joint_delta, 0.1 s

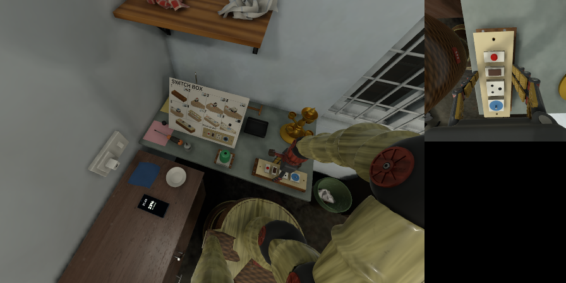R joints 9 -17 52 119 1 27 85, 346 -46 57, -1 0 -100, 100 -7 -1, 84. Torso joints 210. Base. Camera 35 208 852, 44 12 -89, 26 -97 0

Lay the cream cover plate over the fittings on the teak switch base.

R500500500500499499501512 B500500500
